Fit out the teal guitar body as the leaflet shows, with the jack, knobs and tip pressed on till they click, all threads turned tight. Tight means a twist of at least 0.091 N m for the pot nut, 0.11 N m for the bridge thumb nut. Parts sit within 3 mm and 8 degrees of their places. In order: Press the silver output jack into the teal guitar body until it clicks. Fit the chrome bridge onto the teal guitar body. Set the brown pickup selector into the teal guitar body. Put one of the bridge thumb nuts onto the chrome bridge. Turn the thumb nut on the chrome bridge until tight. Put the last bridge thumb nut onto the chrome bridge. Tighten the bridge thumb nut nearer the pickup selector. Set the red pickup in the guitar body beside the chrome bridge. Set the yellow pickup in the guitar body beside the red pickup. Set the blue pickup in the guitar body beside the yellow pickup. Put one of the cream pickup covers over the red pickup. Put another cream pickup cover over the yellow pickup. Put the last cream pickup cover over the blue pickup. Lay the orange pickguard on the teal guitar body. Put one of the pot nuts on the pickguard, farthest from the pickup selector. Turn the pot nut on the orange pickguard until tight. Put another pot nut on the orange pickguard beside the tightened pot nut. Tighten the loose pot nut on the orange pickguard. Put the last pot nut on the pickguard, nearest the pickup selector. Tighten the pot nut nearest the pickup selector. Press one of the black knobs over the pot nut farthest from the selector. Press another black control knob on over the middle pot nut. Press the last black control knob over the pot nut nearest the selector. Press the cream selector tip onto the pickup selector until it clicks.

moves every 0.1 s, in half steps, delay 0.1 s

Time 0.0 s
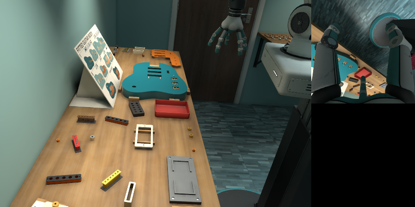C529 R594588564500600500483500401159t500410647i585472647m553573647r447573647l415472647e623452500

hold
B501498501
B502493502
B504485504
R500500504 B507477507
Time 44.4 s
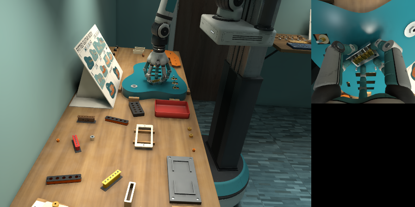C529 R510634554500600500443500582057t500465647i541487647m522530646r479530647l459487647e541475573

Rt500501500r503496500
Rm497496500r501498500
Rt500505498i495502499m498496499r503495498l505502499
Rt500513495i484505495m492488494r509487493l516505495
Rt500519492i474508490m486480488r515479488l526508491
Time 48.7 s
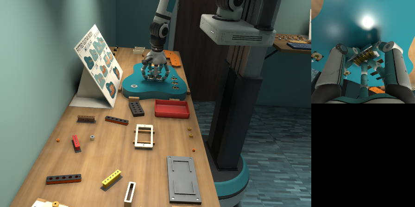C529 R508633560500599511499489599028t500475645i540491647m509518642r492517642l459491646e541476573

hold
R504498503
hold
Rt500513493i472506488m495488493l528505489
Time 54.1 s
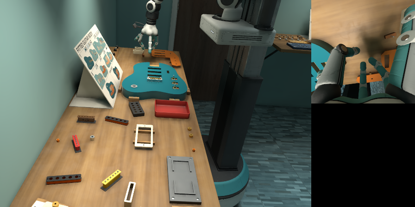C529 R495624656491600501591507541032t500475647i613463629m513519647r487518647l387464629e542471632

R491508587496526502500t500503500i500500501m500499500r499500500l500499500
R491512583496522502500t500504499i499500501m499498499r501498499l500500501
R494520567498518501500t500509496i498501502m496495496r504494496l502501502
R496526550498514501500t500497502i501500499m502504502r498503502l499500499
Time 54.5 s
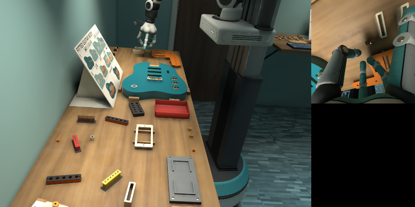C529 R492627676490600500597510522018t500482643i611464631m510513643r491513644l389464631e542478645

R499526528498510501500t500496502m502503502r498503502
R501522511501506502500t500501500i499500500m499499500r501500500l501500501
R501512502t500499502i503499497m502503502r498504502l499500499
Rt500498502
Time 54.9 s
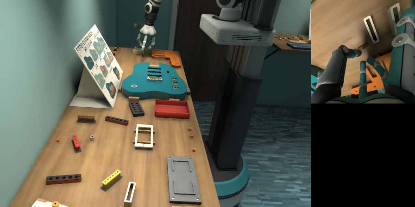C529 R491632680490599500598510517019t500482644i609465633m510514644r490514645l388464630e540483648

Ri504499496r497504502
Ri503499497l497499497
Ri503499497
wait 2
R503498496l498499498
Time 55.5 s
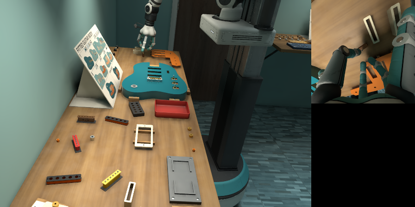C529 R491632680489599500598510517028t500478647i611464631m513518647r487518647l388464630e540482648

hold
Rl499500499
hold
hold
R495510503500498500500
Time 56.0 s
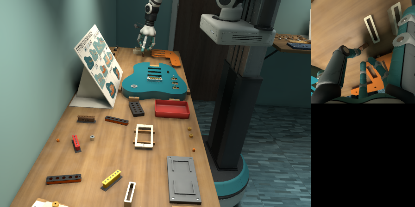C529 R491632679489599500598510517028t500478647i612464630m513518647r487518647l387464629e540482648

R487524505500496500500
R486536503500496500500
R492542502
R498536501
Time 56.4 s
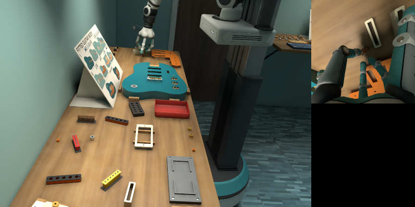C529 R489637680490599500598510519028t500478647i612464630m513518647r487518647l387464629e537487650

R500524500
hold
R501502497
hold
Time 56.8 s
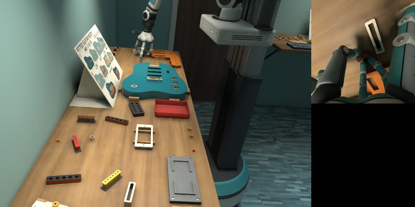C529 R488643680490599500598510519028t500478647i612464630m513518647r487518647l387464629e535491651

hold
Rt500502500i501500499m499498500r501498500
Rt500505500m497496500r503495500
Rt500505500m497496500
Rt500505500m497495500r503495500
